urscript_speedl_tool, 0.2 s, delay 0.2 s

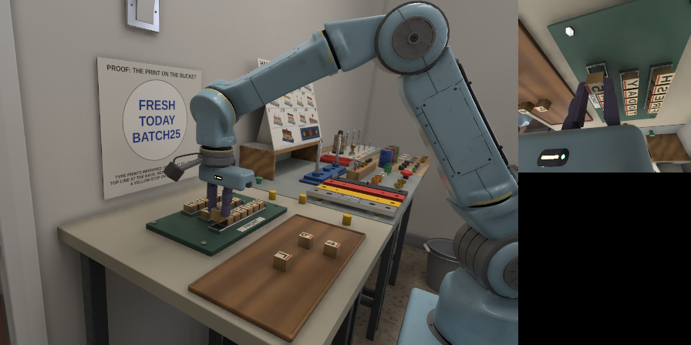R -71 231 591, 1 100 0, -84 0 54, 23. Camera 291, 2 25 97, 100 -8 0

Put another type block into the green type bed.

speedl(in_tool([0.000, 0.000, 0.000, 0.00, 0.00, 0.00]), a=5)
rq_move(186)
